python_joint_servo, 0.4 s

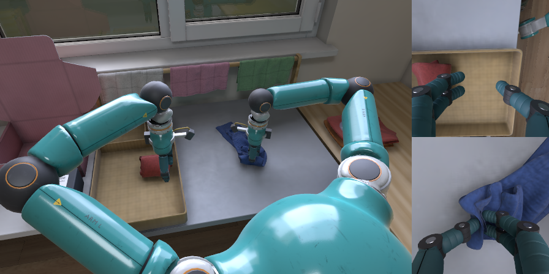R joints 118 81 -71 126 100 -90 119, 439 -198 27, 0 -1 -100, 69 -72 1, 2, tips 0 -9 142, 12 10 144, -12 10 145. L joints 147 68 -85 112 -63 92 -130, 452 114 138, 0 0 -100, -90 43 0, 45, tips 0 31 146, 12 -30 147, -12 -30 147. Torso joints 263. Base. Camera -66 301 721, 64 -39 -65, -52 -85 0
right.servo_j([2.068, 1.406, -1.240, 2.195, 1.752, -1.570, 2.081])
right.gripper.move(0.002)
right.move_thumb(0.000, -0.009, 0.142)
right.move_index(0.012, 0.010, 0.144)
right.move_middle(-0.012, 0.010, 0.145)
left.servo_j([2.563, 1.180, -1.481, 1.953, -1.105, 1.599, -2.264])
left.gripper.move(0.045)
left.move_thumb(0.000, 0.031, 0.146)
left.move_index(0.012, -0.030, 0.147)
left.move_middle(-0.012, -0.030, 0.147)
torso.move(0.263)
base.move(0.000, 0.000, 0.000)

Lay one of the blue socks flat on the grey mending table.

right.servo_j([2.104, 1.424, -1.198, 2.125, 1.813, -1.632, 1.911])
right.gripper.move(0.000)
right.move_thumb(0.000, 0.014, 0.128)
right.move_index(0.012, -0.010, 0.135)
right.move_middle(-0.012, -0.010, 0.134)
left.move_thumb(0.000, 0.032, 0.146)
left.move_index(0.012, -0.031, 0.147)
left.move_middle(-0.012, -0.031, 0.147)
